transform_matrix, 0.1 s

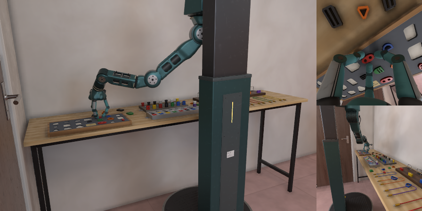R 370 497 37, 0 1 -100, -93 -35 0, 31, tips 0 -22 153, 20 12 152, -22 12 152. Base. Camera -1042 831 426, 87 -44 -24, -46 -89 -3
matrix: 0.355 -0.935 -0.001 0.370 -0.935 -0.355 0.006 0.497 -0.006 -0.001 -1.000 0.037; gripper: 0.031; thumb: 0.000 -0.022 0.153; index: 0.020 0.012 0.152; middle: -0.022 0.012 0.152
base: 0.000 0.000 0.000

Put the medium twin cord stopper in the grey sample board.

matrix: 0.355 -0.935 -0.001 0.369 -0.935 -0.355 0.006 0.502 -0.006 -0.001 -1.000 0.045; thumb: 0.000 -0.023 0.153; index: 0.022 0.012 0.152; middle: -0.020 0.011 0.153
